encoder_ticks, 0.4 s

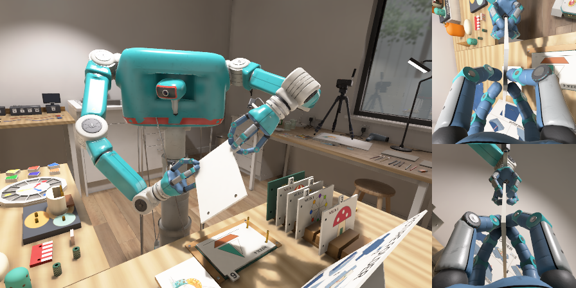R joints 49 10 -91 50 -121 -77 -97, 469 53 221, 32 70 64, 84 -52 14, 5, tips 0 -9 120, 10 0 120, 0 10 120, -9 0 120. L joints 63 46 -47 77 111 -78 7, 524 140 300, -10 -68 -73, -88 40 -26, 13, tips 0 14 120, 13 0 120, 0 -13 120, -14 0 120. Torso joints 558. Base. Camera 1086 -28 477, -94 20 -29, 19 98 5
2604,2163,1014,2616,672,1174,950,5,0,-9,120,10,0,120,0,10,120,-9,0,120,2762,2569,1510,2927,3306,1163,2123,13,0,14,120,13,0,120,0,-13,120,-14,0,120,558,0,0,2048

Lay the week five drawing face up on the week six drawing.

2576,2250,1001,2766,723,1209,924,0,0,6,110,-15,0,101,0,-15,101,16,0,99,2801,2592,1513,2895,3304,1084,2046,17,0,16,121,16,0,122,0,-16,121,-16,0,122,558,0,0,2048
